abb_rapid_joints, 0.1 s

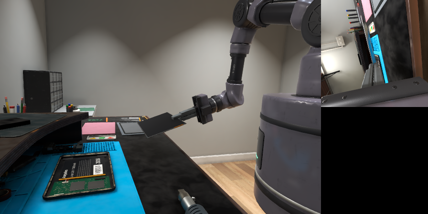R joints 48 66 107 59 86 -108, 475 -122 865, 66 69 -31, -21 -23 -95, 1. Torso joints 146. Camera 132 582 1017, 50 -85 -14, -86 -51 3
MoveAbsJ [47.8,65.7,106.7,58.5,86.1,-107.6], vmax, fine, tool0;
g_MoveTo 1.5;
Set_torso [146.1];

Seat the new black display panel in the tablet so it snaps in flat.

MoveAbsJ [47.5,65.7,107.0,58.7,86.5,-108.1], vmax, fine, tool0;
g_MoveTo 0.0;
